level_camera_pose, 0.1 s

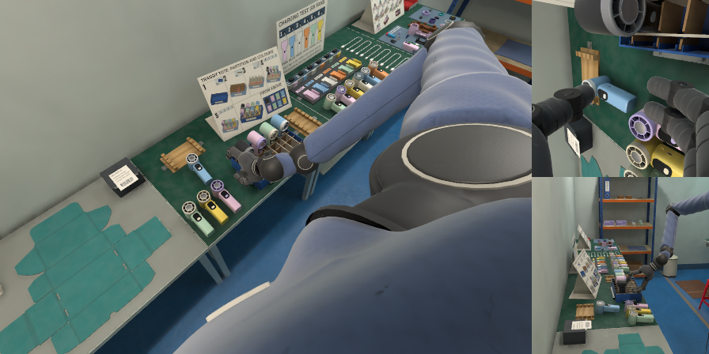R -118 776 570, -52 67 53, 47 74 -47, 56, tips 0 -40 177, 15 39 178, -15 38 178. Base. Camera 1720, 0 83 55, 100 0 0
R471694392448567553547574453056t500500500i500500500m500500500 B500500500

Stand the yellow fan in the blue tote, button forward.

R468694390453575547553566447056m500499500
